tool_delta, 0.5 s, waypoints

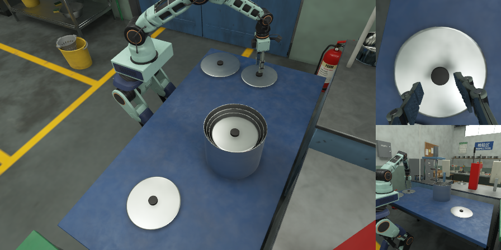R 322 897 1143, 6 100 0, 2 -1 -100, 58. Base. Camera 971, -7 77 64, 100 9 0

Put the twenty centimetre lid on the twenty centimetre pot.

R501503542501494501500 B500500500
